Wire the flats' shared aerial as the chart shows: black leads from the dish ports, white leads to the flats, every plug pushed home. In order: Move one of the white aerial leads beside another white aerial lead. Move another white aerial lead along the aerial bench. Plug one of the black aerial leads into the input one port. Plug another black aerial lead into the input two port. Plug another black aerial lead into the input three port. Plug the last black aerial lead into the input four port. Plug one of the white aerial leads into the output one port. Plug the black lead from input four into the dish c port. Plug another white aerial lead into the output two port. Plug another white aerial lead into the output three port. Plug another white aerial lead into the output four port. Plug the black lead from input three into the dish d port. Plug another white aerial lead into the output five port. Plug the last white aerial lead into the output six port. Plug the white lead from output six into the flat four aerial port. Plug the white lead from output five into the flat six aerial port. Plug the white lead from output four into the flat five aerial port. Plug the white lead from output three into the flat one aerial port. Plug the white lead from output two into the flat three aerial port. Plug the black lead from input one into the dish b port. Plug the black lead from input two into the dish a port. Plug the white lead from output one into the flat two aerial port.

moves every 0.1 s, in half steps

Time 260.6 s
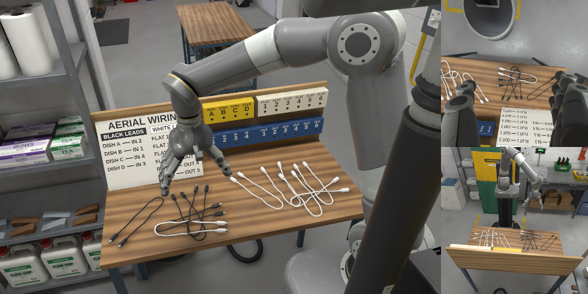C536 R476651424500600500403500475152t500408676i530590678m500590678r470590678e556543380

hold
Ri500503499r500503499
Ri500513494r500513494
Ri500520490r500520490
Ri500528482r500528482
Ri500522485r500522485
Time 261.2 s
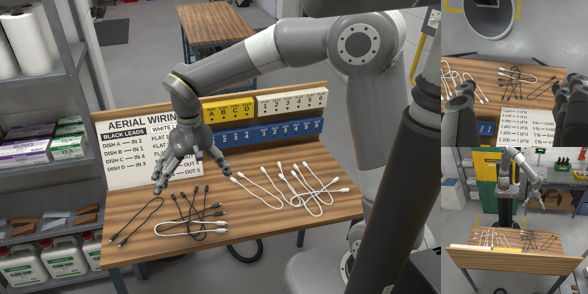C536 R476651425500600500403500475152t500407676i530614666m500590678r470614666e556543380

Ri500515489r500515489
Ri500507494r500507494
hold
Ri500502498r500502498
R500494500
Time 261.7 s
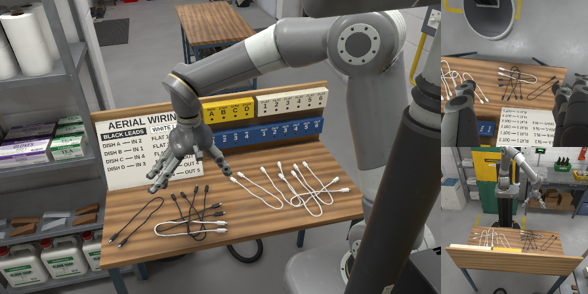C536 R477651424500600500403500475152t500407676i530621660m500590678r470621660e556543380

R500480500e500482500
R500464500e500464500
R500456500e500456500
R502458500e500458500
R500464500e498460502
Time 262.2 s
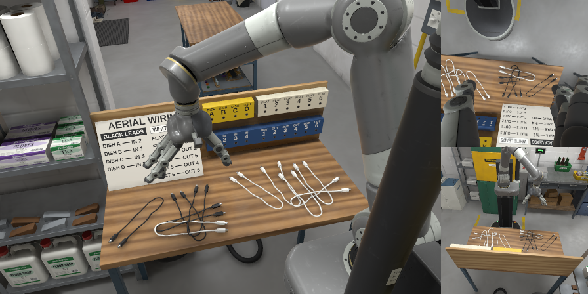C536 R477640425500600500403500475152t500407676i530623659m500590678r470623659e556534379

R500480500e498474502
hold
hold
hold
hold
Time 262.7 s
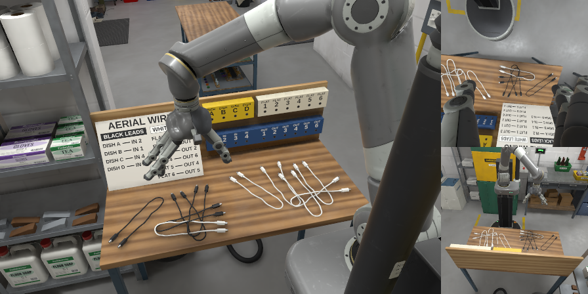C536 R476639424500600500403500475152t500407676i530623658m500590678r470623658e556531380

R504498501t500501500i500502498m500499500r500502498
R525498503500498500500t500509500m500491500
R550500506500494500500t500512500m500488500
R576500511500490500500t500511499i500502498m500489499r500502498
R595498514500488500500t500509499m500490499
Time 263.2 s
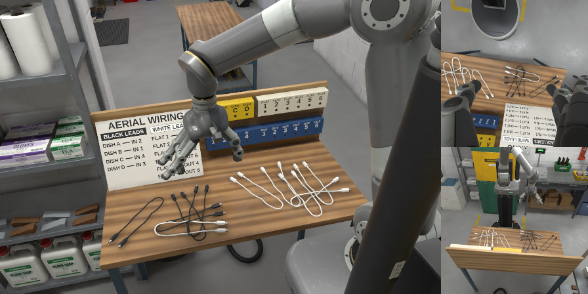C536 R489639426500600500405500470134t500420676i530622659m500577678r470622659e561529375

R603498514500488500500t500507500m500489500
R607500515500488500500t500507500m500488500
R607500515500488498500t500507500m500488500
R605500516500486498500t500507500m500488500
R599500515500488498500t500507499m500488500
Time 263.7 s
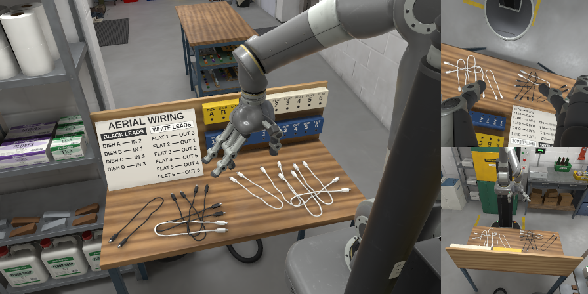C536 R519639430499600500409499458107t500429676i530622660m500560678r470622660e570525359

R593500514500490498500t500508499m500488500
R571500510500492498500t500508500m500488499
R546500507500494498500t500509500m500488493
R521500504t500510500m500488488
R506500501t500510500m500487484
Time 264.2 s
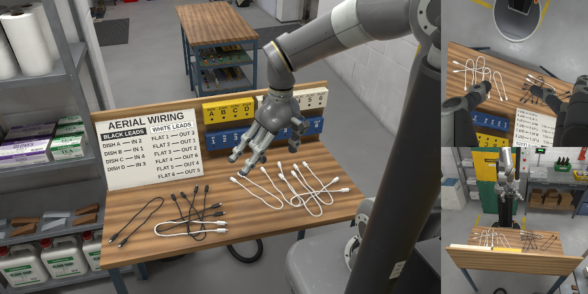C536 R533639432499600500412499452075t500441676i530622660m500540669r470622660e573525353

Rt500510500m500489488
Rt500510499m500489494
Rt500512492m500490498
Rt500512487m500488499
Rt500512484m500495500 B500500494
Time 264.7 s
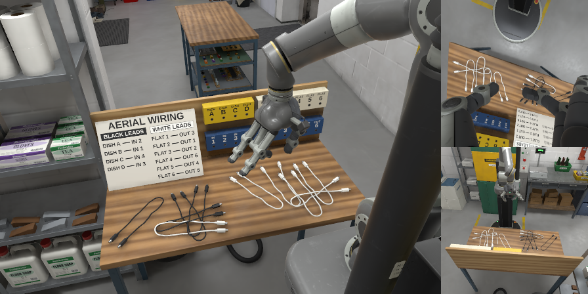C536 R533639432500600500412500453041t500459667i530622660m500523660r470622660e573525353

Rt500511488m500495500 B500500479
Rt500509493m500497500 B500500462
R502500502t500507498 B500500448
Rt500506500 B500500440
R502500502t500505501 B500500439
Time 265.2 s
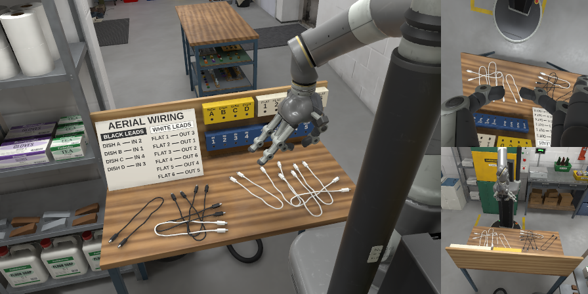C536 R551639439500600500405500469025t500471658i530622660m500519660r470622660e576525354

Rt500506500 B500500444
Rt500505500 B500500454
Rt500505500 B500500470
R498498498t500501500m500498500 B501500487
Rt500504498i500500499m500492497r500500499 B508500498
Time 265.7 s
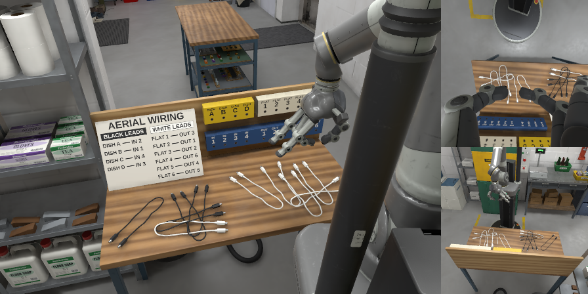C536 R564639442500600500402500481018t500476658i530622660m500518660r470622660e578525355

Rt500501499i500503497m500498499r500503497 B520500501
R499502504t500502500i500505496m500502501r500505496 B534500501
Ri500505496r500505496 B545500501
Ri500505496r500505496 B553500500
Ri500501499r500501499 B557500500
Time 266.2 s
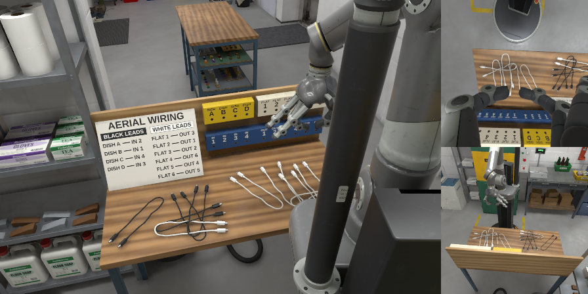C536 R564639465500600500402500481017t500478658i530624657m500518660r470624657e579525375

B558500500
B554500500
B547500500
B536500500
B524500500
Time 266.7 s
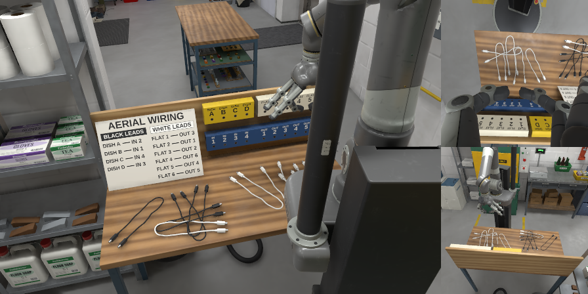C536 R566639491500600500402500481017t500478658i530625657m500519660r470625657e581525402

hold
hold
hold
hold
R501502504
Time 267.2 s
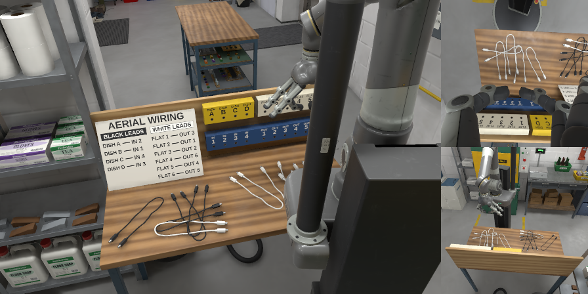C536 R566639492500600500402500481017t500478658i530625657m500519660r470625657e581525405

hold
hold
hold
hold
R484520503500496500500
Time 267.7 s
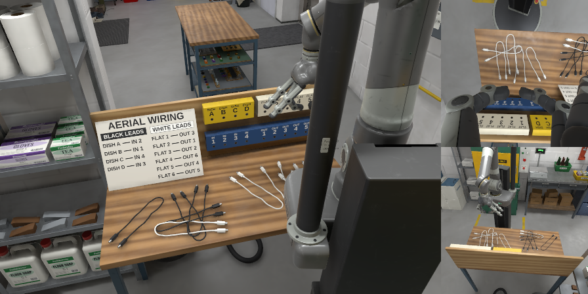C536 R565639492500600500402500480017t500478658i530625657m500519660r470625657e581525405

R467542507500492500500
R451562512500486500500
R442574514500484500500
R435582513500482500500
R433584513502482502500
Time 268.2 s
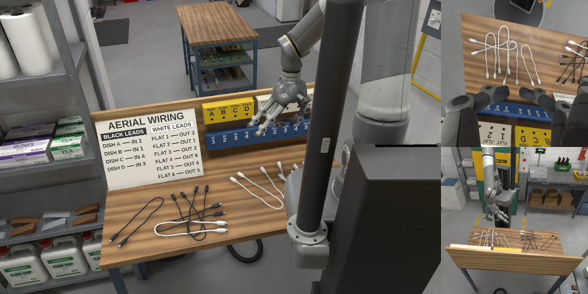C536 R550659495500600499406500467017t500479658i530625657m500519660r470625657e581527423

R433584513502482502500
R431584514502482502500
R431582514502482502500
R431582514500482502500
R433584513500482502500
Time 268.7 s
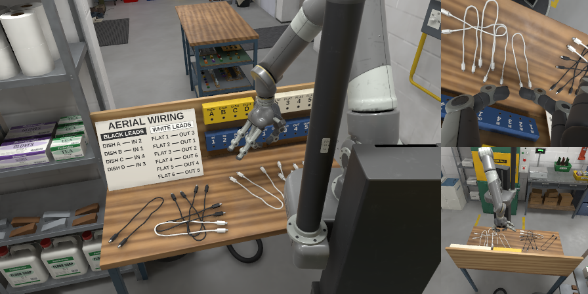C536 R532682499500600499413500451017t500479658i530625657m500519660r470625657e574537448

R434584515502482502500
R434584515502482502500
R433584513502480502500
R436580515502482502500
R442574514502484502500
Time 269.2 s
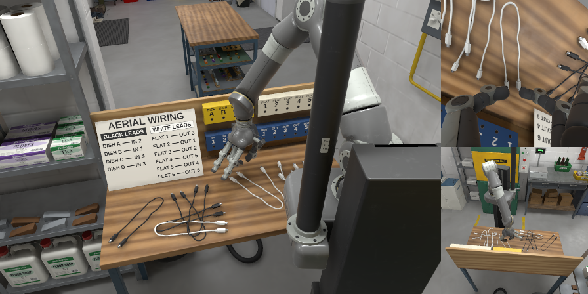C536 R513705503500600499422500437017t500479658i530625657m500519660r470625657e560554467

R455556511502488502500
R471536508502492502500
R486518503
hold
hold
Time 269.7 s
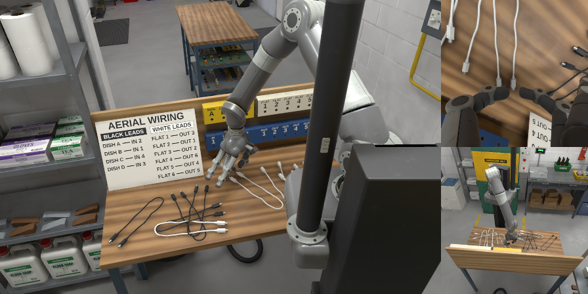C536 R508713504500600500426500433017t500479658i530625657m500519660r470625657e553562472

hold
hold
hold
Re514504509
Re531510520
Re538516527
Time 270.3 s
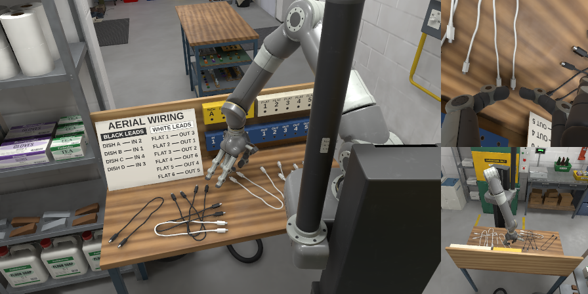C536 R508713504500600500426500433017t500479658i530625657m500519660r470625657e557563474

Re542518528
Re542520528
Re544524528
Re544528528
Re546530528
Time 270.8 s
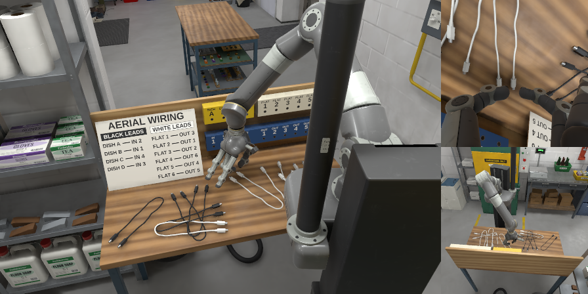C536 R508713504500600500426500433017t500479658i530625657m500519660r470625657e569569481

Re547534529
Re547538529
R500500500500498500500e546542528
Re548546525
Re547550523
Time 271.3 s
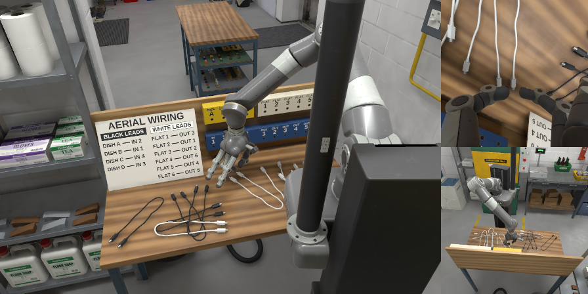C536 R508712504500600500426500432017t500479658i530625657m500519660r470625657e582580489

Re545554524
Re543558522
Re529544515
hold
R500500500
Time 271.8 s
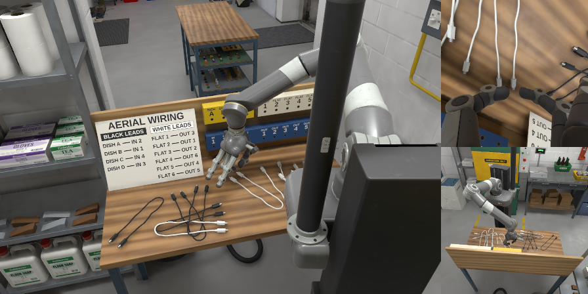C536 R508712504500600500426500433017t500479658i530625657m500519660r470625657e591591493

hold
hold
R502522500
R502544498e494530509
R502558498500498500500e490542512
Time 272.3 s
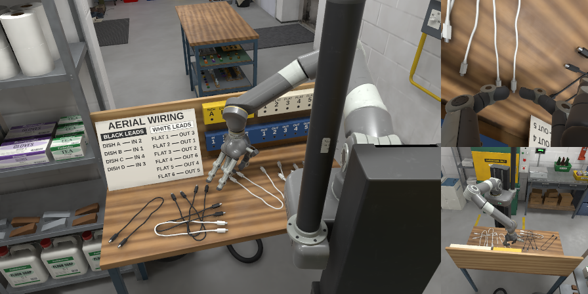C536 R508717504500600500426500433017t500479658i530625657m500519660r470625657e590595494

R502562500e492542512
R502552498
R502540498
R500532500
R502526500
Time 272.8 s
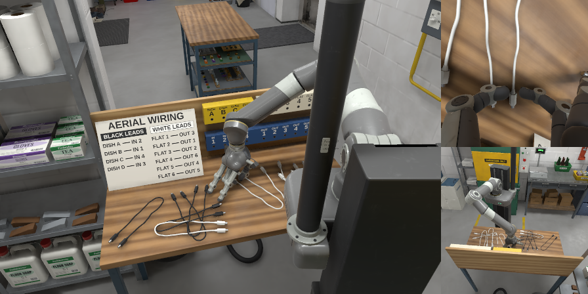C536 R508731504500600500427500432017t500479658i530625657m500519660r470625657e588603496

R502514500
R500504500
hold
hold
hold
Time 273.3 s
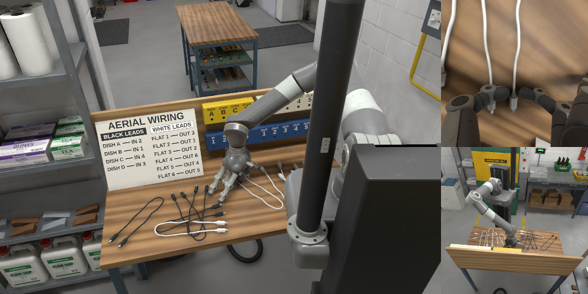C536 R509732504500600500427500432017t500479658i530625657m500519660r470625657e587604497

hold
hold
Rt500500501
Rt500503501m500497500
Rt500505500m500495500
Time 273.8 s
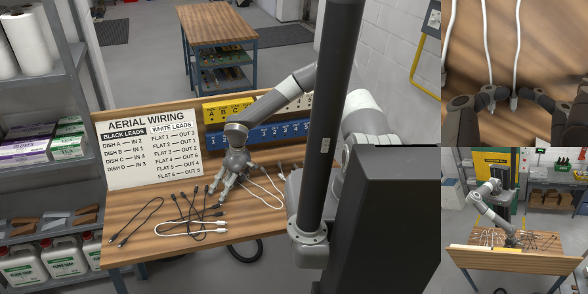C536 R509732504500600500427501432015t500479658i530625657m500518660r470625657e587604497

R498498500t500505500m500495500
Rt500505500m500495500
Rt500504500m500495500
Rt500504500m500495500
Rt500504500m500495500
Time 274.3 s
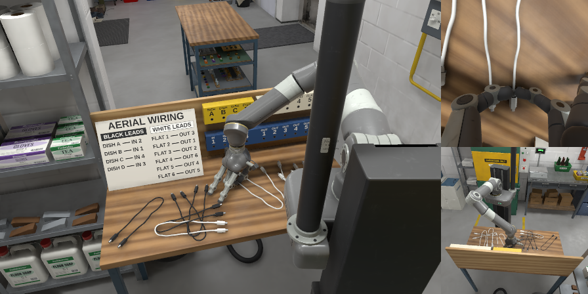C536 R508732504500600500427500432001t500486658i530625657m500510660r470625657e587604497

Rt500504500m500496500
Rt500501499m500497498
Rt500503497i500497502m500494496r500497502
Ri500496503m500493496r500496503
Ri500495504r500495504
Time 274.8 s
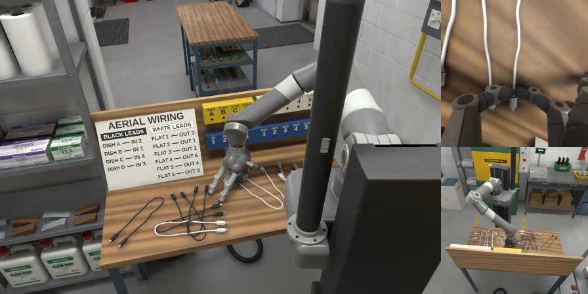C536 R508732504500600500427500432000t500486658i530621660m500509660r470621660e587604497

Rt500503498i500495504r500495504
hold
hold
R502492500
R502482500
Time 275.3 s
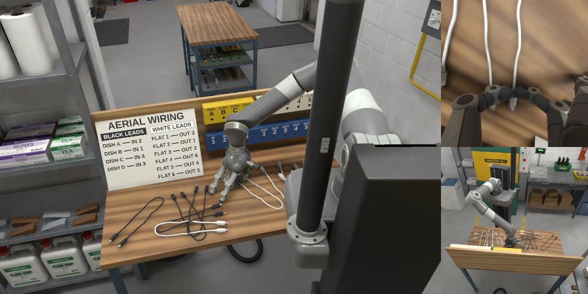C536 R509731504500600500427500432000t500486658i530617663m500508660r470617663e588604497

R500472500
R500462500i500499501r500499501
R500462500e509478494
R500468500e511484496
R500480500
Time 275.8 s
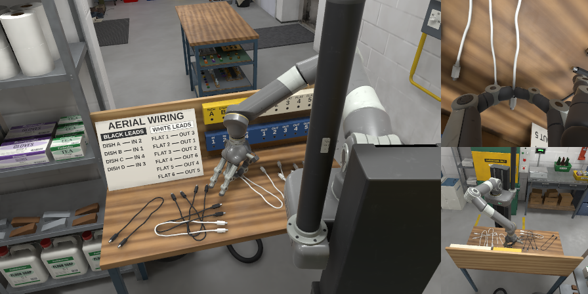C536 R508722504500600500427500432000t500486658i530616664m500508660r470616664e590598495

hold
hold
R503486483500492500500
R507468462498482500500
R511452443498474500500
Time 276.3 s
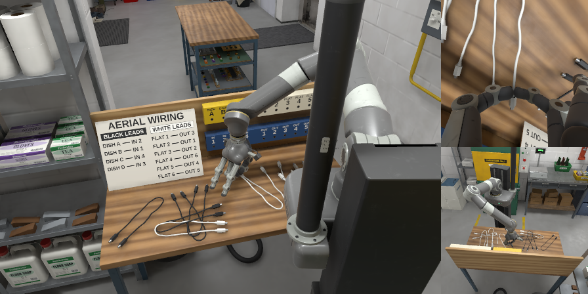C536 R509717498500600499434499425000t500486658i530616664m500508660r470616664e591594494

R512444428498468502500e525454483
R512444418496460503500e523456481
R515452413494452501500e519462482
R514468407492444502500e512476487
R513488404490438502500e501490496
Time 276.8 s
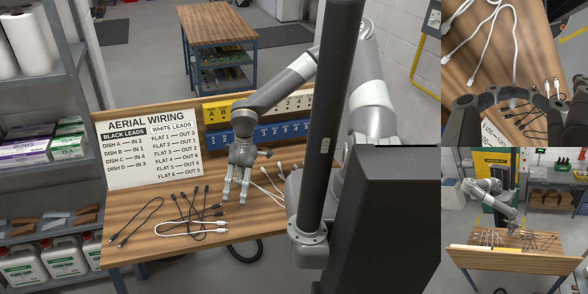C536 R513705474498600495474495404000t500486658i530616664m500508660r470616664e596582489

R512514404488438500500e487510507
R511538410488442500500e470528514
R510558418490450500500e461542520
R510566429491458498500
R509568445493470497500
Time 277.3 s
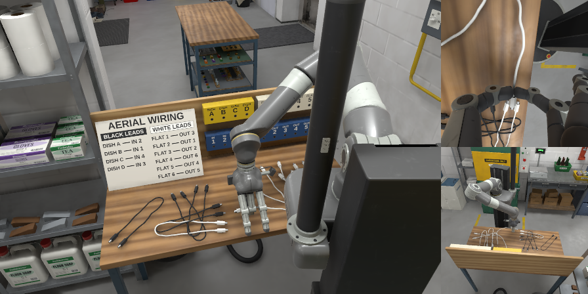C536 R516718451504599486522486404000t500486658i530616664m500508660r470616664e587590493

R505564464496480499500
R502554481496490501500
R501544496e487538509
R502534500e495530507
R500524500e497520505
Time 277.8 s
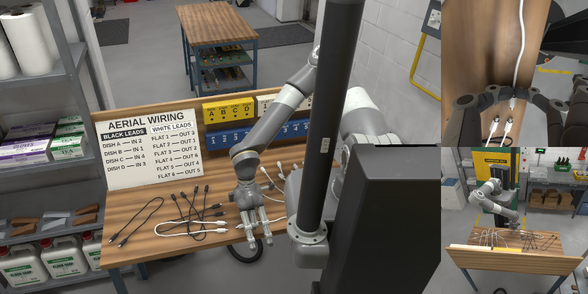C536 R516731448505599484528484406000t500486658i530616664m500508660r470616664e580600496

R500512500
hold
hold
hold
Rt500503499i500501500m500496498r500501499
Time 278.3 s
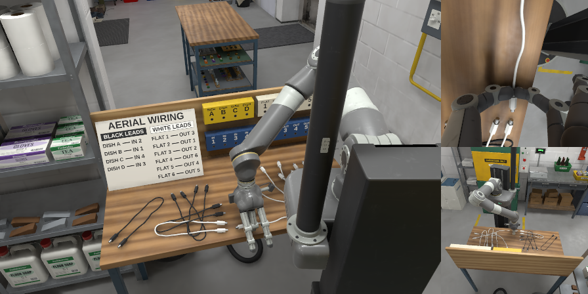C536 R516732448504599485528484405000t500486658i530616664m500508660r470616664e580602496

Rt500499500i500504497m500502499r500504497
Rt500494500i500507494m500508499r500507494
Rt500492501i500507494m500510500r500508494
Rt500493500
hold
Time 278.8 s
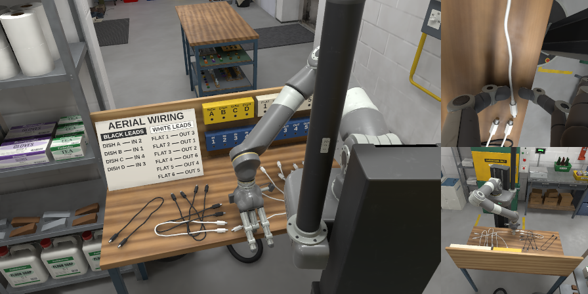C536 R516732448505599485528484405014t500480658i530625657m500518660r470625657e580602496

Rt500497500
Rt500497501
Rt500498501
Rt500498501
R500488500504500501500
R500466500509500502500
R500442500513500504500t500501500
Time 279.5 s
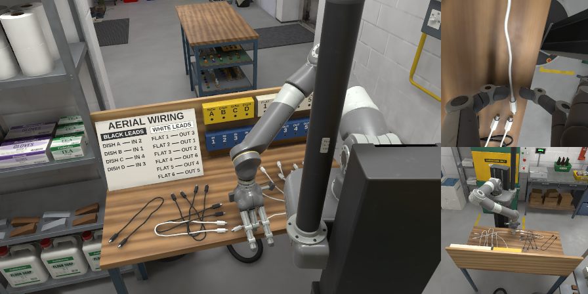C536 R516729448504599488528487405018t500477658i530625657m500519660r470625657e580598495

R502426498515500505500e510434480
R502430498515500505500e512438479
R502446500511500504500e506454480
R500466500506500501500e504470487
R500486500
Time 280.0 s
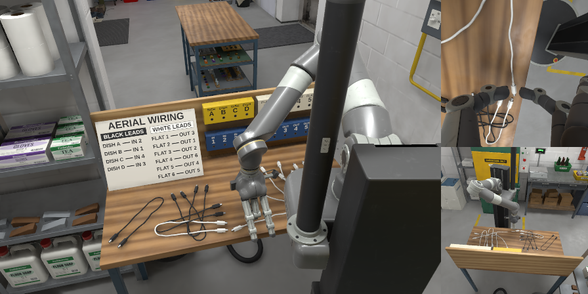C536 R516713448500600500529500404017t500479658i530625657m500519660r470625657e582583490

hold
hold
R506500519500512500500
R512500542500526500500
R521500567500540500500
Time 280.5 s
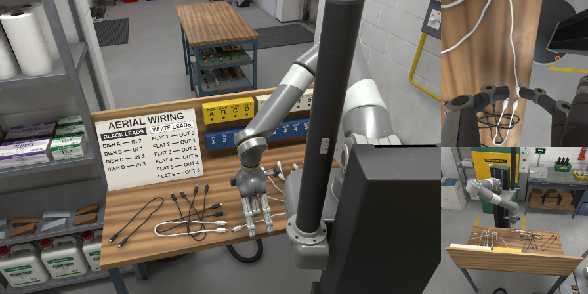C536 R517712452500600500519500402017t500479658i530625657m500519660r470625657e586582490

R527502582500550500500e569506499
R530502590500554500500e573510498
R530500592500556500500e564506493
R529500594502558500500e556506493
R529502592502558500500e552510494
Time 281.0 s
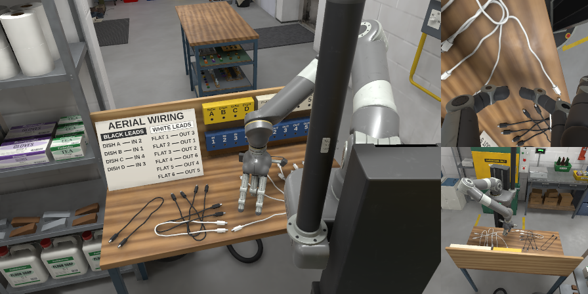C536 R526712477500600499467499406017t500479658i530625657m500519660r470625657e604584488

R529502594500556500500e544510493
R529500594500556500500e535510493
R529500594502558500500e532512496
R530500592502556500500e526516497
R530500588502552500500e520514498
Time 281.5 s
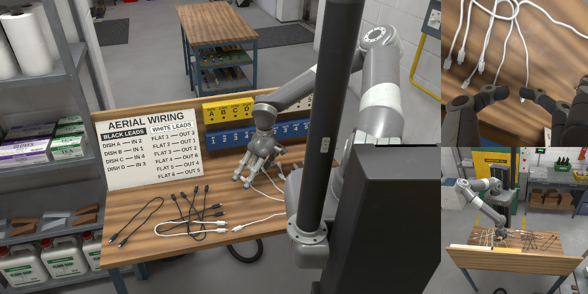C536 R534713503500600499422499438017t500479658i530625657m500519660r470625657e615588487

R526500578502548500500e512512500
R518500558500536500500e507514503
R512502538500522500500
R506500519502512500500
hold
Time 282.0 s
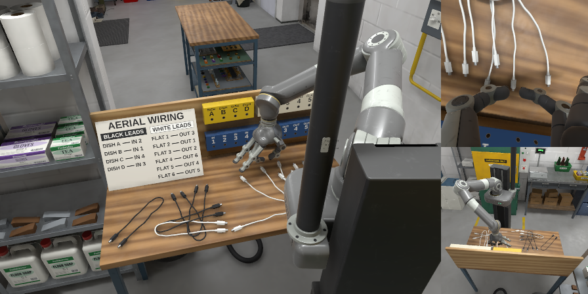C536 R539713517500600499407499463017t500479658i530625657m500519660r470625657e617591487

hold
R500500500
R500504500
R500522500500498500500
R500542500
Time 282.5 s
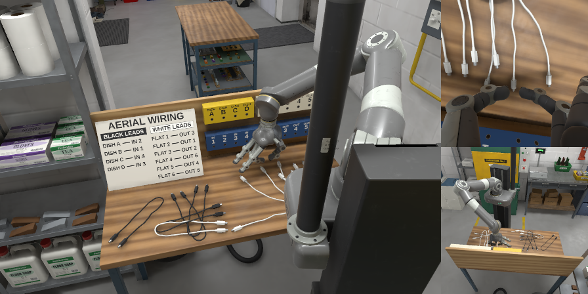C536 R539715517500600500407500464017t500479658i530625657m500519660r470625657e616592488

R500556500500496500500
R502560498e494540513
R500550498e496538511
R500538500e494530509
R500530500
